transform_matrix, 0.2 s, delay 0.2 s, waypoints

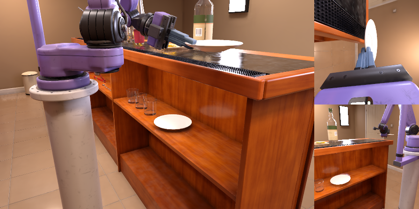R 330 -86 1074, 48 -81 -34, 16 -30 94, 3. Camera -70 -632 1126, 45 83 -32, 88 -48 -2
matrix: 0.863 0.164 0.477 0.330 0.505 -0.303 -0.809 -0.086 0.012 0.939 -0.344 1.074; gripper: 0.003

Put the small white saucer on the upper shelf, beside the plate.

matrix: 0.922 0.115 0.370 0.282 0.388 -0.307 -0.869 -0.083 0.014 0.945 -0.328 1.054; gripper: 0.000
